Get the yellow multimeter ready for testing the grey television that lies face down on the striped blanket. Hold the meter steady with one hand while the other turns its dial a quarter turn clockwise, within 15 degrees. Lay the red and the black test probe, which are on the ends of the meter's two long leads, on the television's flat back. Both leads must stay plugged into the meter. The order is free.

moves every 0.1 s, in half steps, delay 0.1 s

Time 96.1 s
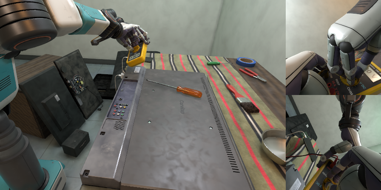C534 R489565449553581527500469595006t515536621i521557622m504558622r487556619l472556607e444515336 L496566458540585465419550530080t515498623i521402621m504404623r488404619l472406602e386552519

Rt500501500
Ri500499500r500499500
Rt500501500
Rt501500500
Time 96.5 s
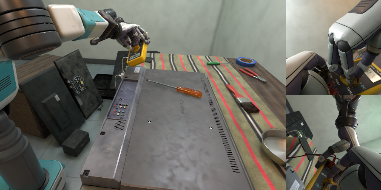C534 R489564449553580527504465594007t515536622i521557622m504559622r488557620l472556607e446519335 L496566458540585465419551530080t515498623i521402621m504404623r488404619l472406602e386552519

hold
Rt500501500i500499500r501500500
Rt499500500i500501500r500501500l500501500
Rt499499500m500501500
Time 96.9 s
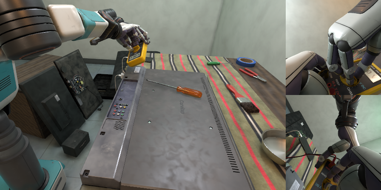C534 R489564449553580527504465594008t515535622i521557622m504559622r488557620l472556607e446519335 L496566458540585465419551530080t515498623i521402621m504404623r488404619l472406602e386552519

Ri500502500m500502500r500502500l500502500
Rt500498500m500503500l500502500
R498498500t500495500i500504501m500505500r500505500l500505500
Rt500494500i500508501m500506500r500508499l500509500
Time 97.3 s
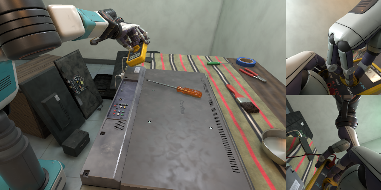C534 R489564449553580527505465594011t514534622i521559622m504562622r488559620l472558607e446519335 L496566458540585465419551530080t515498623i521402621m504404623r487404619l472406602e386552519

Rm500505501r500508499l500510500 Li499519503m502520499r500512502
Rm500502501l501508500
Rt501499500
hold
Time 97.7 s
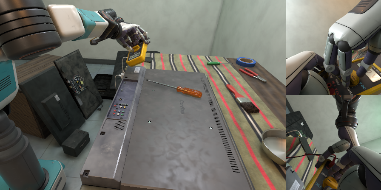C534 R489564449553580527505465594023t514528622i521566623m504567623r488568619l472568608e446519335 L496566458540585465419551530080t515498623i521402621m504404623r487404620l472406602e386552519

R496494499r499500500
R489484494
R482472487
R474460478500504502500
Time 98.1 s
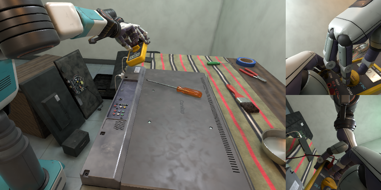C534 R488562448553580527504465594023t515528622i521567623m504567623r487568619l473569608e446518334 L496566458540585464419551530080t515498623i521402621m504404623r487404620l472406602e386552519

R470454464501506504500 L500498502500498500500
R469454446501510506500e476460451 L506498509496492503500
R471458430502516510500 L509500517494484503500
R473464417500520514500 L512502524490478504500
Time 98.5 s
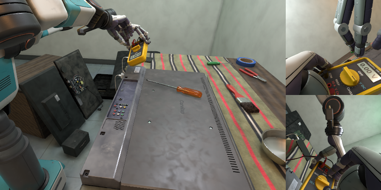C534 R482553439552582524512465593023t515528622i521567623m504567623r487568619l473569608e442511326 L497566460540585465417550526080t515498623i521402621m504404623r487404620l472406602e386552519

R477468406501522516500 L517504530489472506500
R478468402501524516500e456468424 L519504533487466508500
R478470402501524516500m500501500 L519504533487466506500
R476468402501524516500 L520506535487466506500
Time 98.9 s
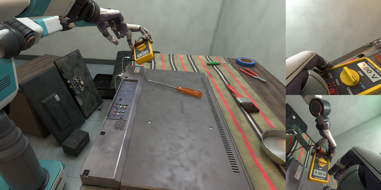C534 R476546418546587517531466589023t515528622i521567623m504567623r487568619l473569608e434505309 L501567467544584467412547502080t514498623i521402621m504404623r487404620l472406602e385553519

R478468402501524518500 L522508535487464508500
R478468402499526518500e445484434 L522504535487464506500
R478470402499526516500e441488436 L522504535487464506500
R478470402501524516500e439496435 L520506535487466506500
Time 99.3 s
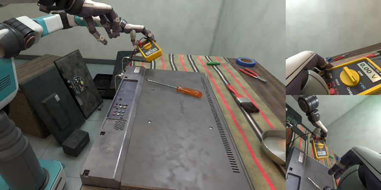C534 R471539396537592510552471581024t515528622i521567623m504567623r487568619l473569608e423502293 L506569475548583471413542474080t514498623i521402621m504404623r487404620l472406602e387550519

R480470400501524516500 L521506533487466506500
R478468400499524516500 L522504535487464506500t501450487i499518503
R478468402499524516500 L520504535485464508500
R480468402501524516500e446512454 L520506535485466508500
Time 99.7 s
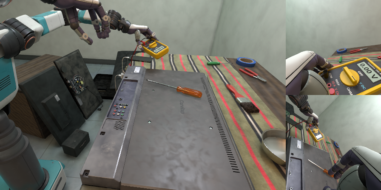C534 R466533374527596504568478569024t515528622i521567623m504568623r487568619l473569608e410503279 L511571483551583476422533447080t514498623i521402621m504404623r487404620l472406602e392544518

R480468402501524516500e445512458 L522506535487466506500e531476489
R478468402501524516500e456522462 L522510535487466506500
R480468402499524518500e468530465 L522518535487466506500
R480468400499526518500e469526470 L522526535487464506500
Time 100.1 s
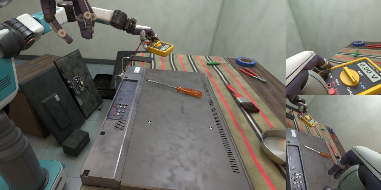C534 R461526352515599502582486555024t515528622i521567623m504568623r487568619l473569608e398507269 L516574491552583481437522426080t514498623i521402621m504404623r487404620l472406602e399538515

R481470404501524516500e476528473 L519536533487464508500
R482472412500522514500e478524479 L522546535487466508500
R486476423498518512500 L522550535489466506500
R489480441498514511500 L522552535489466506500
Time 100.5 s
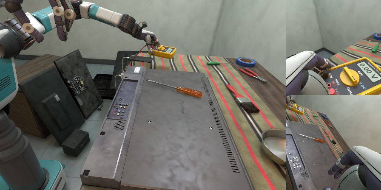C534 R457520332504600501592496540024t515528622i521567623m504568623r487568619l473569608e392513263 L521584499551585486458511410080t514498623i521402621m504404623r487404620l472406602e408533511

R492486463499510506500 L519548531489468506500
L516544526491474506500
R499498496 L511540520492480503500
L506534513494488501500
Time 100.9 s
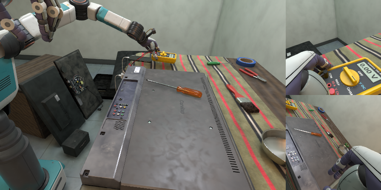C534 R455518325500600500594500535024t515528622i521567623m504568623r487568619l473569608e390515261 L526595506550586491479502402080t514498623i521402621m504404623r487404620l472406602e418532505

L503528506498494500500
L501522504
L498520500
L498514500
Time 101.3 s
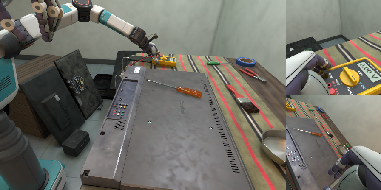C534 R456518325500600500594500535024t515528622i521567623m504568623r487568619l473569608e390515261 L526602507550586492484500401080t514498623i521402621m504404623r487403620l472406602e422534503

L498508498
hold
hold
L500500500
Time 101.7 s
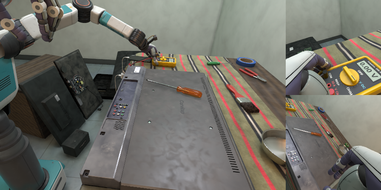C534 R455518325500600500594500535024t515528622i521567623m504568623r487568619l473569608e390515261 L526603507551586492484500401080t515498623i521402621m504404623r487403620l472406602e422535503

hold
hold
hold
hold
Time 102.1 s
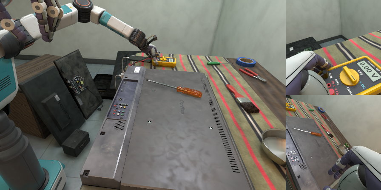C534 R455518325500600500594500535024t515528622i521567623m504568623r487568619l473569608e390515261 L526603507550586492484500401080t515498623i521402621m504404623r487404620l472406602e422535503

hold
hold
hold
L500502500t500471496i500510502m501511500r501507501
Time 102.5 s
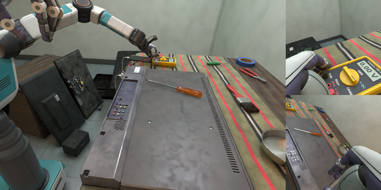C534 R455518325500600500594500535024t515528622i521567623m504568623r487568619l473569608e390515261 L526603507550586492484500401080t515498623i521402621m504404623r487404620l472406602e422535503

Lt500497500i500501500m500501500r500501500
Lt500501500i500499500m500499500r500499500
Ll500499500
Lt500499500i500499500m500499500r500499500l500498499
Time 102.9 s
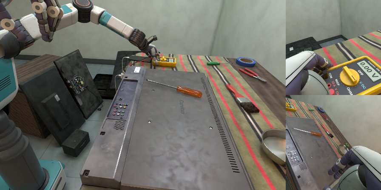C534 R455518325500600500594500535024t515528622i521567623m504568623r487568619l473569608e390515261 L526603507550586492484500401085t515501623i521400620m504403623r487402620l472406602e422535503

Lt500499500m500499500r500499500
Lt500503500i500496499m500495501r500497501l500496498
Lt500508499i500496499m500494500r500496501l500495497
Lt500512499r501497501l499494497
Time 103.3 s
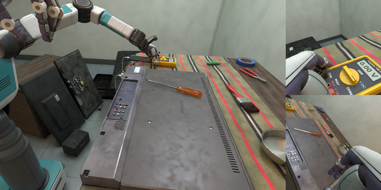C534 R455518325500600500594500535024t515528622i521567623m504568623r487568619l473569608e390515261 L526603507550586492483500401089t515503623i521398619m504399624r487399620l472403601e423535503

Lt500507499m500497499r501496499
L500494500r501497499
L498484498t500499500i500501500r501497499
L492470499t500499500r501497499
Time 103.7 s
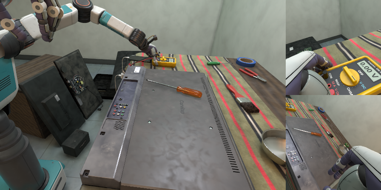C534 R456518325500600500594500535024t515528622i521567623m504568623r487568619l473569608e390515261 L526603507550586492483500401093t515511622i521396619m504395623r487393619l471398598e422535503

L486460500500504502500t500499500r501500500
L482454499502510502500r500502500
L473456496504516501500
L467458495507522503500
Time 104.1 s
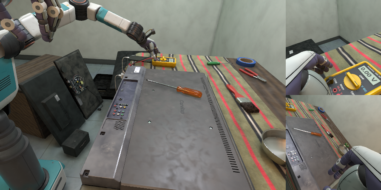C534 R456518325500600500594500535024t515528622i521567623m504568623r487568619l473569608e390515261 L523594507549587490478501402093t515510622i521397619m504395623r488394619l471398598e418532506

L461462494509528507500r499500500
L456466491511532506500
L454468491511534506500
L456470491509534507500
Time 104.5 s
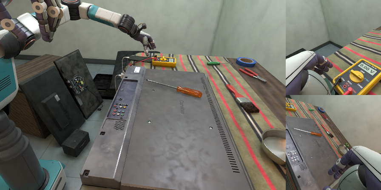C534 R455518325500600500594500535024t515528622i521567623m504568623r487568619l473569608e390515262 L514586505543589487457507410093t515510622i521397619m504395623r487394619l471398598e405534512

L456470489509534505500
L456468489511534504500
L456468491511534506500
L456472491509534507500
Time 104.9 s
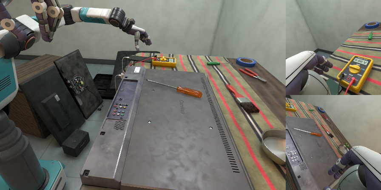C534 R455518325500600500594500535024t515528622i521567623m504568623r487568619l473569608e390515262 L503579503535592484435511425093t515510622i521397619m504395623r487394619l471398598e393543518

L454476491509534507500
L454480491511534506500
L454482489511534506500
L452486489511534506500e472536500
